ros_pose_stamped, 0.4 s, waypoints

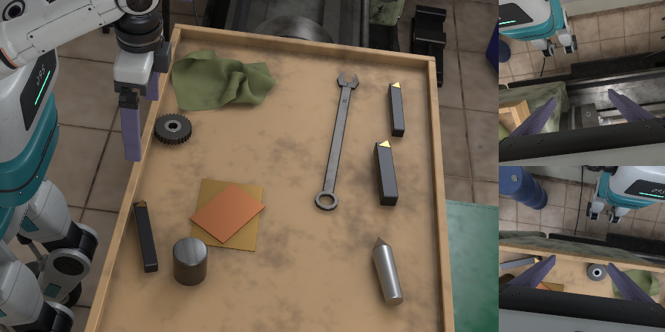R 406 -241 1338, 0 0 -100, 0 100 0, 128. L 406 241 1292, 0 0 -100, 0 100 0, 128. Camera 615 -1110 2221, -2 67 -74, 99 11 7
right_pose: {position: {x: 0.4057, y: -0.2410, z: 1.3376}, orientation: {x: 0.000, y: 1.000, z: 0.000, w: 0.000}}
right_gripper: {position: 0.1280}
left_pose: {position: {x: 0.4057, y: 0.2412, z: 1.2925}, orientation: {x: 0.000, y: 1.000, z: 0.000, w: 0.000}}
left_gripper: {position: 0.1280}

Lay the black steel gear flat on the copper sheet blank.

right_pose: {position: {x: 0.4094, y: -0.2362, z: 1.3385}, orientation: {x: 0.000, y: 1.000, z: 0.000, w: 0.027}}
right_gripper: {position: 0.0990}
